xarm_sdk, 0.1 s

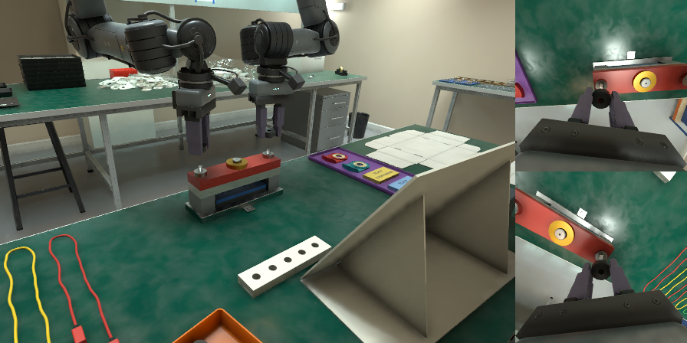R 216 -98 946, 0 0 -100, 68 -73 0, 33. L 212 94 945, 0 0 -100, -24 -97 0, 32. Base. Camera 788 -382 1179, -72 55 -42, 60 80 3
right.set_servo_cartesian([215.6, -98.3, 945.5, 179.9, 0.2, 43.1])
right.set_gripper_position(297)
left.set_servo_cartesian([212.1, 93.7, 945.0, -179.7, 0.1, -13.7])
left.set_gripper_position(291)
base.move(0.0, 0.0, 0.0)

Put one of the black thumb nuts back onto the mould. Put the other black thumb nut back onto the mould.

right.set_servo_cartesian([216.2, -97.5, 936.5, 179.9, 0.2, 43.1])
right.set_gripper_position(1)
left.set_servo_cartesian([212.9, 93.1, 936.0, -179.7, 0.1, -13.7])
left.set_gripper_position(2)
base.move(-0.2, 0.2, 0.0)
